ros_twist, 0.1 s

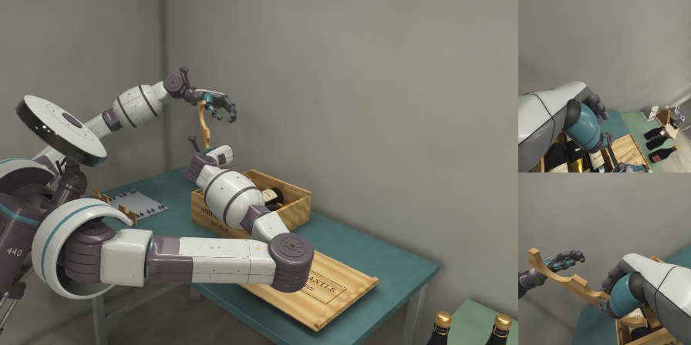R 719 48 312, 35 89 -29, 93 -35 5, 7, tips 22 46 153, 29 74 154, 6 73 155. L 848 105 415, -30 -87 -39, -95 29 9, 29, tips 22 -33 153, 30 -83 154, 6 -83 154. Base. Camera -406 -1176 930, 69 61 -38, 67 -74 4

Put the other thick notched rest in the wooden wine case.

right_twist: {linear: {x: 0.214, y: -0.112, z: 0.031}, angular: {x: 0.43, y: -0.12, z: -0.09}}
right_gripper: {position: 0.000}
right_thumb: {thumb_x: 0.000, thumb_y: 0.000, thumb_z: 0.000}
right_index: {index_x: 0.000, index_y: 0.000, index_z: 0.000}
right_middle: {middle_x: 0.000, middle_y: 0.000, middle_z: 0.000}
left_twist: {linear: {x: 0.076, y: -0.058, z: -0.063}, angular: {x: -0.58, y: 0.10, z: -0.22}}
left_gripper: {position: 0.029}
left_thumb: {thumb_x: 0.000, thumb_y: 0.000, thumb_z: 0.000}
left_index: {index_x: 0.000, index_y: 0.000, index_z: 0.000}
left_middle: {middle_x: 0.000, middle_y: 0.000, middle_z: 0.000}
cmd_vel: {linear: {x: 0.000, y: 0.000}, angular: {z: 0.00}}
